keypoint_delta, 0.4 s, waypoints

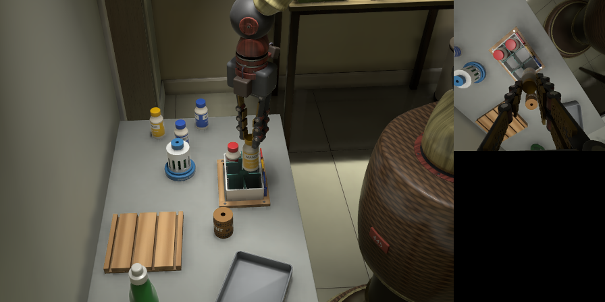R 39 715 866, 0 100 -1, 85 -1 -53, 25. Base. Camera 914, -1 66 75, 100 2 0

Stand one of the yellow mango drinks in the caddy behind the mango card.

R464502543502500496498501506 B500500500
